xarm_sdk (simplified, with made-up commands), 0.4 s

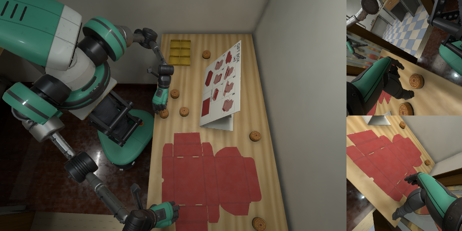R 650 -246 947, -14 -16 -98, 67 72 -21, 96, tips 15 -12 123, 21 106 124, 4 106 125, -13 107 122, -28 104 102. L 360 165 868, 21 -1 -98, -2 100 -1, 49, tips 15 -3 125, 15 -90 126, 6 -44 75, -10 -40 66, -21 -39 60. Base. Camera 681 -152 1758, -24 32 -92, 83 55 -3
right.set_servo_cartesian([650.2, -245.6, 946.6, -168.0, 0.5, 137.1])
right.set_gripper_position(850)
right.move_thumb(15.0, -12.0, 123.1)
right.move_index(21.1, 105.6, 124.2)
right.move_middle(3.9, 106.3, 125.3)
right.move_ring(-12.6, 106.7, 121.6)
right.move_little(-28.1, 104.4, 102.2)
left.set_servo_cartesian([359.7, 164.9, 868.5, -179.3, 12.0, -178.5])
left.set_gripper_position(435)
left.move_thumb(15.4, -2.9, 124.7)
left.move_index(15.3, -90.4, 125.9)
left.move_middle(6.1, -43.7, 74.6)
left.move_ring(-9.8, -40.5, 66.3)
left.move_little(-21.5, -39.0, 59.8)
base.move(0.0, 0.0, 0.0)

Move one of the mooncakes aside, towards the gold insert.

right.set_servo_cartesian([649.9, -245.4, 946.9, -168.0, 0.5, 137.1])
left.set_servo_cartesian([365.1, 162.9, 842.2, -178.8, 11.8, -178.3])
left.move_thumb(15.3, -3.1, 124.8)
left.move_index(15.3, -90.6, 125.9)
left.move_middle(6.1, -42.9, 74.0)
left.move_ring(-9.8, -40.5, 66.4)
left.move_little(-21.1, -39.7, 59.4)
